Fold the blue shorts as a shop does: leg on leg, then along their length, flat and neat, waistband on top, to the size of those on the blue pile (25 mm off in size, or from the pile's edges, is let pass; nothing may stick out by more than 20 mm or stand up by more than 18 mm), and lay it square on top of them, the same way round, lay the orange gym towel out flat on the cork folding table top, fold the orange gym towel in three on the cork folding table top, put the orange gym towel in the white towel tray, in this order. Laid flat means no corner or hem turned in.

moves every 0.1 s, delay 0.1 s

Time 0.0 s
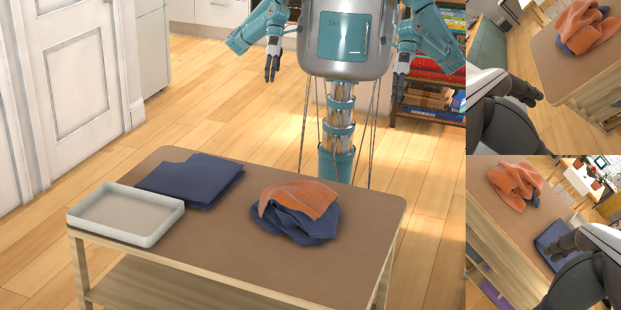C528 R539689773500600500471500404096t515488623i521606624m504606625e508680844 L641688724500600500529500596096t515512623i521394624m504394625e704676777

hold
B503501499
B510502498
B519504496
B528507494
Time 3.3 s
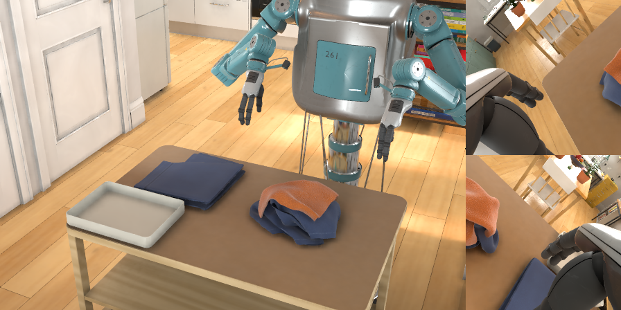C528 R518693684500600500458500409082t515498624i521595626m504596625e497682761 L609688623500600500542500591096t515512623i521394624m504394625e679676666

R515531488t500512500i500489500m500488500
R517536485t500512500i500489500m500488500
R518538484t500506500i500498500m500499500
R519538484t501519498i500490499m500495499
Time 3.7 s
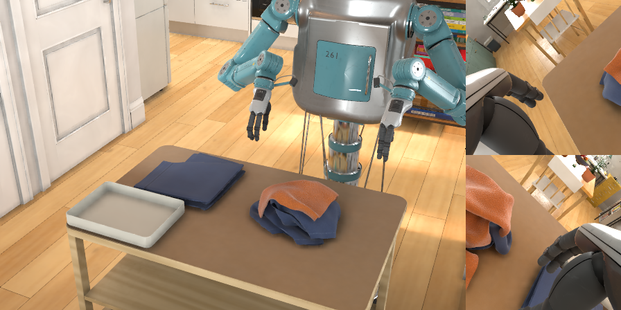C528 R524706679500600500457500409057t515511624i521583626m504583625e502686761 L609688623500600500542500591096t515512623i521394624m504394625e679676666

R519538484t500502500i500497500m500496500
R519538484t500510499i500492499m500493499
R518538484t499494500i500501500m500498500
R518538485i500502500
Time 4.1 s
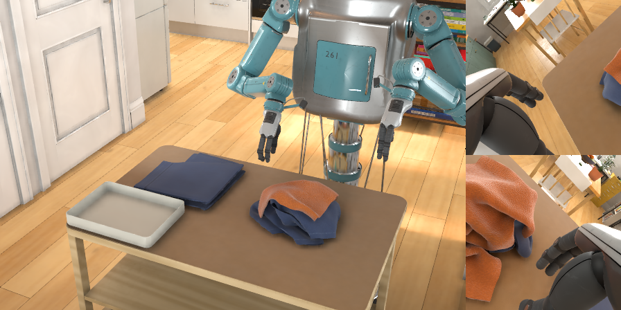C528 R532722672500600500457500409042t515520624i521576625m504579625e510691759 L609688623500600500542500591096t515512623i521394624m504394625e679676666

R516533487
R513527489e512504493
R510520491e508502494
R507514494
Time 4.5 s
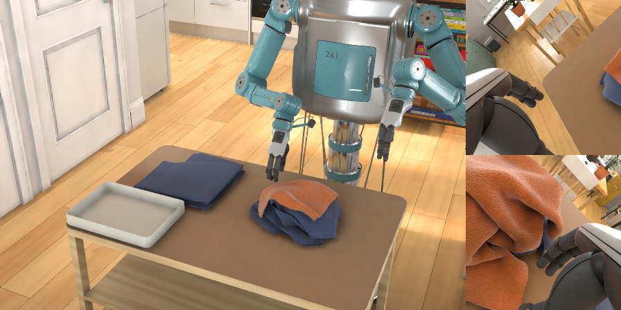C528 R539736666500600500458500409050t515514624i521579625m504579625e518695755 L609688623500600500542500591096t515512623i521394624m504394625e679676666

R504508497
hold
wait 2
R499501500
R500504499
